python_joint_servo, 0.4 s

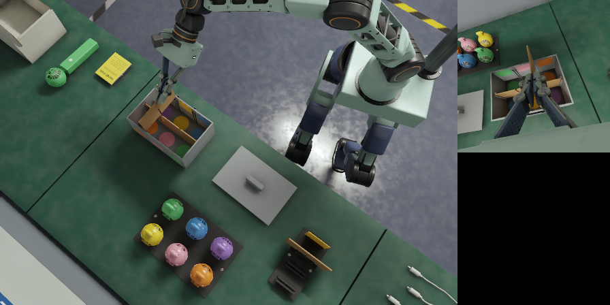R joints 54 36 -33 84 -111 -62 -95, 349 -592 173, 66 -20 -72, -30 -95 -1, 2. Torso joints 238. Base. Camera 724 -253 1083, -30 -11 -95, -34 94 0
arm.servo_j([0.938, 0.632, -0.584, 1.460, -1.929, -1.079, -1.657])
arm.gripper.move(0.002)
torso.move(0.238)
base.move(0.000, 0.000, 0.000)

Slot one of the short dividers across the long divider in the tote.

arm.servo_j([0.962, 0.639, -0.554, 1.514, -1.864, -1.049, -1.750])
arm.gripper.move(0.000)
